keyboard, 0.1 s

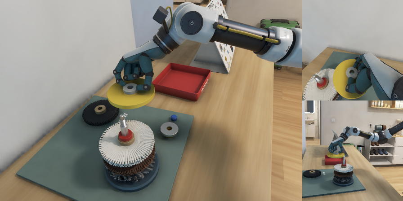R -74 288 415, -27 82 -50, -88 0 48, 21, tips 17 21 107, 17 70 108, 6 45 63, -10 43 56, -22 41 51. Base. Camera 1250, -4 62 78, 100 6 0

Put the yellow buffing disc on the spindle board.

> d1 f20 w10 e2 x15
